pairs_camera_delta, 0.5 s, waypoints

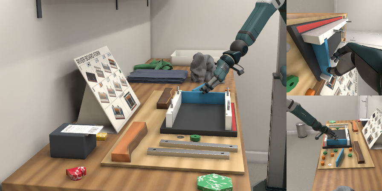R 257 -27 1716, -70 64 32, -17 28 -95, 29, tips 15 24 124, 21 69 126, 4 69 125. Base. Camera 462, -1 -97 -23

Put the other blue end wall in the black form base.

position x=+1 y=-56 z=+36 rotation rx=-16.2 ry=+21.7 rz=-6.9 grip=-1 thumb thumb_x=+0 thumb_y=-1 thumb_z=+0 middle middle_x=+0 middle_y=+1 middle_z=+0 | base forward=+0 left=+0 turn_left=-0.1
